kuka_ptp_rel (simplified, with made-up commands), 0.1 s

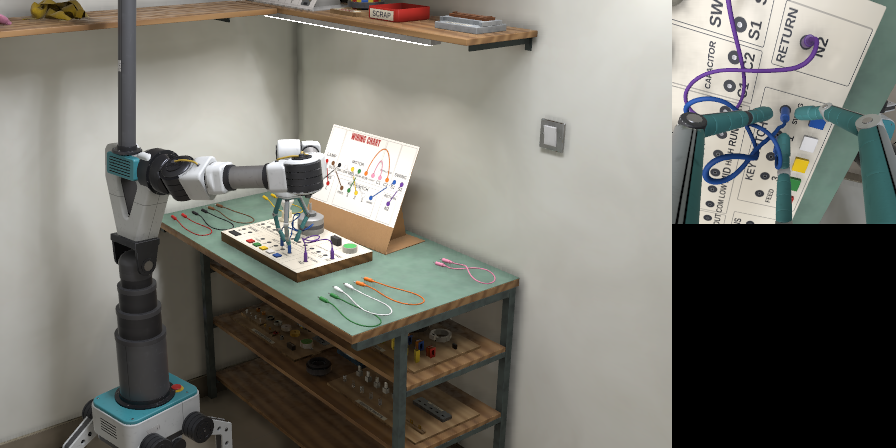R joints 124 73 -119 121 -84 84 71, 402 -288 901, 0 0 -100, -90 43 0, 28, tips 0 -21 199, 18 10 199, -18 10 199. Torso joints 285. Base. Camera -1527 -2208 1935, 70 63 -34, 67 -75 0

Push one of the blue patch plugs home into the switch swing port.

PTP_REL {A1 0.95, A2 -0.02, A3 1.09, A4 -0.23, A5 1.25, A6 1.61, A7 -0.11}
GRIP(21.0)
SET_thumb({thumb_x 0.0, thumb_y 3.6, thumb_z -1.2})
SET_index({index_x -5.0, index_y -2.8, index_z -1.2})
SET_middle({middle_x 4.6, middle_y -2.8, middle_z -1.1})
